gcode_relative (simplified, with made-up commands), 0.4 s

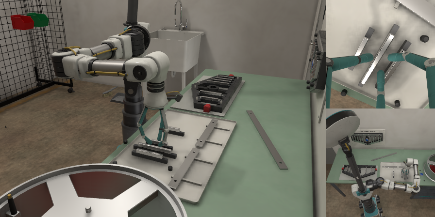R 221 -643 63, 0 1 -100, -31 -95 -1, 31, tips 0 -22 199, 19 11 199, -19 11 199. Base. Camera 350 -1563 611, -10 91 -41, 99 11 0

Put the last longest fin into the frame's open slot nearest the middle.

G91 G1 X0.8 Y-0.5 Z-8.7 A0.0 B0.0 C0.0 S31.9
